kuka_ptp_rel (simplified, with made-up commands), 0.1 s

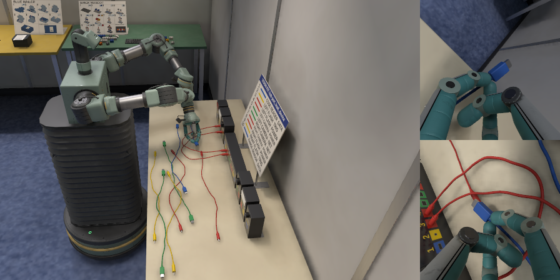R joints 102 3 -124 83 -133 119 112, 549 -141 45, 16 -66 -74, -18 71 -68, 15, tips 0 28 101, 9 5 145, -8 4 145. L joints 107 27 -128 96 -139 116 109, 536 329 67, 8 67 -74, 10 73 67, 13, tips 0 -29 101, 6 -3 144, -7 -4 144. Torso joints 295. Base. Camera 403 -1555 1127, 12 79 -60, 99 -13 4

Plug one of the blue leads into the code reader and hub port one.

R: PTP_REL {A1 0.67, A2 1.57, A3 -0.28, A4 2.66, A5 -1.27, A6 -2.08, A7 -1.05}
R: GRIP(0.0)
R: SET_thumb({thumb_x 0.0, thumb_y -0.1, thumb_z -0.9})
L: PTP_REL {A1 -0.06, A2 -0.07, A3 0.45, A4 1.17, A5 -0.76, A6 -1.85, A7 -1.13}
L: GRIP(9.1)
